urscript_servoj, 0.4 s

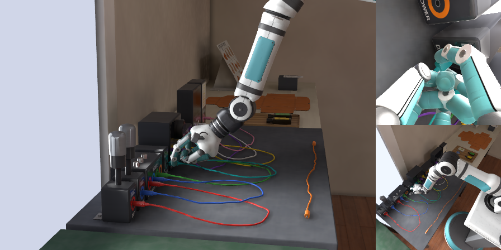R joints -12 67 93 17 -29 65, 747 110 41, 74 1 -68, 22 -95 22, 22, tips 0 20 118, 13 -12 144, 3 16 143, 18 -13 97, 23 8 75. Torso joints 813. Base. Camera 407 1730 519, 18 -96 -21, -98 -19 0
servoj([-0.2078, 1.1714, 1.6309, 0.2932, -0.4977, 1.1376])
rq_move(219)
set_thumb([0.000, 0.020, 0.118])
set_index([0.013, -0.012, 0.144])
set_middle([0.003, 0.016, 0.143])
set_ring([0.018, -0.013, 0.097])
set_little([0.023, 0.008, 0.075])
set_torso([0.813])
set_base([0.000, 0.000, 0.0000])

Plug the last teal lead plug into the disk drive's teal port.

servoj([-0.2079, 1.1797, 1.6142, 0.2981, -0.5021, 1.1309])
rq_move(222)
set_thumb([0.000, 0.028, 0.100])
set_index([0.006, 0.001, 0.139])
set_middle([0.005, 0.002, 0.138])
set_ring([0.012, -0.017, 0.094])
set_little([0.020, 0.007, 0.094])
set_base([0.000, 0.000, 0.0002])
